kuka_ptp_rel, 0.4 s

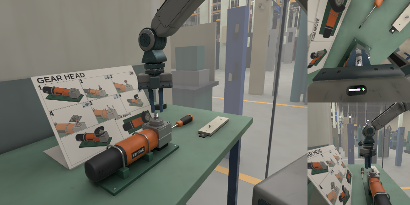R joints -30 28 -6 99 3 53 55, 521 220 130, -1 -1 -100, -52 -85 1, 17. Torso joints 519. Base. Camera -12 522 313, 85 -46 -25, -49 -87 -6

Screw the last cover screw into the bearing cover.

PTP_REL {A1 7.88, A2 -3.64, A3 0.78, A4 8.36, A5 -0.78, A6 -4.97, A7 -15.43}
GRIP(22.7)
